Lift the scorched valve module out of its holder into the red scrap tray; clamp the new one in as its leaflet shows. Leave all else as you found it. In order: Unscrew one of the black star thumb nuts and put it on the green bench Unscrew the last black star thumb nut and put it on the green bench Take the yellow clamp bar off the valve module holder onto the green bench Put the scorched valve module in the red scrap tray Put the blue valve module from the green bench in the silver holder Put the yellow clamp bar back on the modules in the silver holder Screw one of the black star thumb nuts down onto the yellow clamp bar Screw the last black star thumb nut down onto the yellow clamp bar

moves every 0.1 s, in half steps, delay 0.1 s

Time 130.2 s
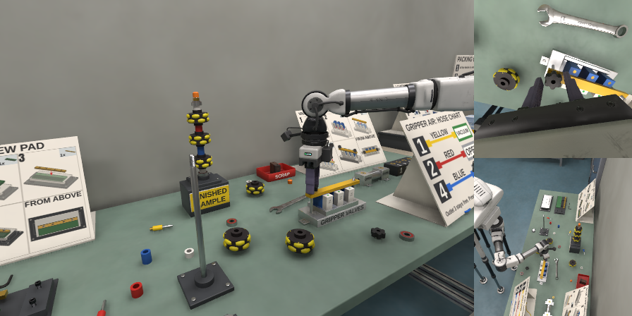C516 R551578413500600500540500591040e634514378

R500500500502380499500
R500500500502380499500
R500500500499380498500
R500500500499380498500e499516503
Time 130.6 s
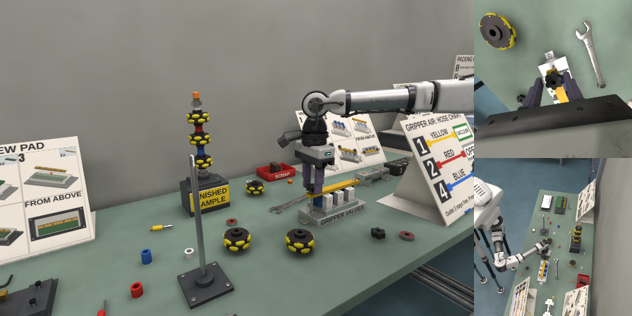C516 R551578413499600501455499590040e634516378

R500500500500380500500
R500500500500380500500
R500500500499380498500
R500500500499380498500
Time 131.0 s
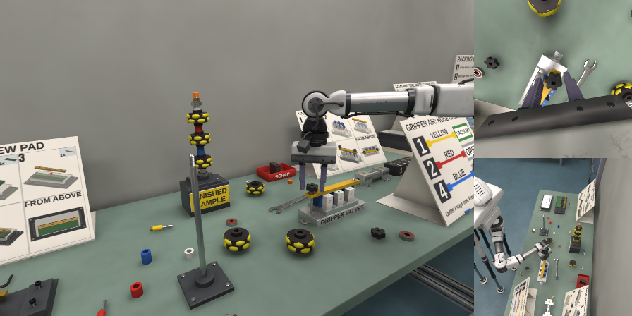C516 R551578413499600500403499523040e634518379

R500500500500380500500
R500500500500388500460
R500500500502430499500
R500500500502474499500
